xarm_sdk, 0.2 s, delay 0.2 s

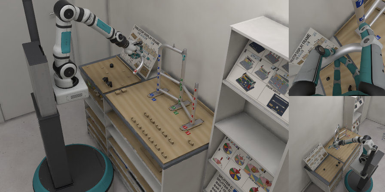R 596 99 300, 69 12 -71, -72 8 -69, 17, tips 0 -20 146, 89 -29 145, 7 13 145, -8 13 145, -89 -29 145. Base. Camera -231 -1771 1488, 34 72 -60, 91 -42 1
arm.set_servo_cartesian([596.0, 99.5, 300.1, -135.8, 8.1, -88.4])
arm.set_gripper_position(90)
arm.move_thumb(0.0, -19.7, 146.0)
arm.move_index(89.4, -29.4, 145.2)
arm.move_middle(7.1, 12.9, 144.6)
arm.move_ring(-7.7, 12.7, 145.2)
arm.move_little(-89.2, -29.4, 145.2)
base.move(0.0, 0.0, 0.0)

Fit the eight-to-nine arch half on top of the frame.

arm.set_servo_cartesian([597.9, 85.3, 319.7, -132.5, 8.8, -88.4])
arm.set_gripper_position(78)
arm.move_thumb(0.0, 13.2, 120.9)
arm.move_index(89.1, -29.4, 145.3)
arm.move_middle(11.0, -11.1, 132.6)
arm.move_ring(-8.2, -15.3, 129.2)
arm.move_little(-88.9, -29.4, 145.4)
